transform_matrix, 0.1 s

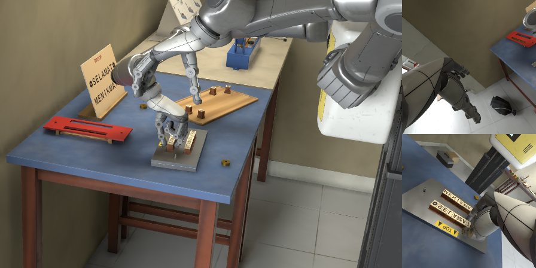R 521 8 40, 0 0 -100, -100 -6 0, 10, tips 15 32 134, 17 67 135, 7 48 67, -11 46 60. L 446 400 332, 0 0 -100, -100 0 0, 104, tips 9 10 133, 25 -112 135, 6 -113 135, -11 -113 131. Base. Camera 152 1683 815, 16 -90 -40, -97 -21 9
right matrix: 0.058 -0.998 0.000 0.521 -0.998 -0.058 0.001 0.008 -0.001 0.000 -1.000 0.040; gripper: 0.010; thumb: 0.015 0.032 0.134; index: 0.017 0.067 0.135; middle: 0.007 0.048 0.067; ring: -0.011 0.046 0.060
left matrix: 0.001 -1.000 -0.003 0.446 -1.000 -0.001 -0.001 0.400 0.001 0.003 -1.000 0.332; gripper: 0.104; thumb: 0.009 0.010 0.133; index: 0.025 -0.112 0.135; middle: 0.006 -0.113 0.135; ring: -0.011 -0.113 0.131
base: 0.000 0.000 0.000

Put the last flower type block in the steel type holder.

right gripper: 0.013; thumb: 0.015 0.030 0.133; index: 0.017 0.070 0.135; middle: 0.007 0.047 0.072; ring: -0.011 0.044 0.065
left matrix: 0.001 -1.000 -0.003 0.446 -1.000 -0.001 -0.001 0.401 0.001 0.003 -1.000 0.332
